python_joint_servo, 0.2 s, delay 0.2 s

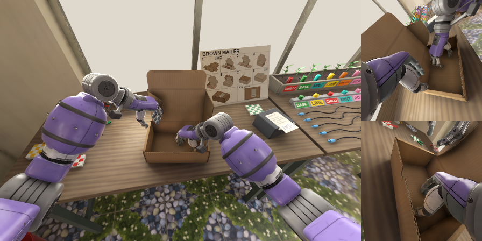R joints 54 21 -39 95 41 -68 -10, 515 -29 17, 1 0 -100, 65 76 1, 50, tips 15 14 124, 21 79 125, 4 79 125, -13 80 122. L joints 63 26 -25 98 56 -85 -25, 544 107 139, 6 0 -100, -54 84 -4, 27, tips 15 -26 124, 21 -68 125, 4 -68 125, -12 -68 121. Torso joints 444. Base. Head -1 45. Camera 161 -1 531, 71 -1 -70, -1 -100 0
right.servo_j([0.945, 0.363, -0.681, 1.652, 0.715, -1.187, -0.178])
right.gripper.move(0.050)
right.move_thumb(0.015, 0.014, 0.124)
right.move_index(0.021, 0.079, 0.125)
right.move_middle(0.004, 0.079, 0.125)
right.move_ring(-0.013, 0.080, 0.122)
left.servo_j([1.092, 0.453, -0.428, 1.719, 0.986, -1.478, -0.429])
left.gripper.move(0.027)
left.move_thumb(0.015, -0.026, 0.124)
left.move_index(0.021, -0.068, 0.125)
left.move_middle(0.004, -0.068, 0.125)
left.move_ring(-0.012, -0.068, 0.121)
torso.move(0.444)
base.move(0.000, 0.000, 0.000)
head.move(-0.010, 0.783)

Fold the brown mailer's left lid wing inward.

right.servo_j([0.935, 0.363, -0.683, 1.638, 0.713, -1.168, -0.189])
right.gripper.move(0.036)
right.move_thumb(0.014, 0.020, 0.124)
right.move_index(0.021, 0.079, 0.126)
right.move_middle(0.004, 0.080, 0.125)
left.servo_j([1.042, 0.482, -0.417, 1.816, 0.988, -1.494, -0.386])
left.move_ring(-0.013, -0.069, 0.122)
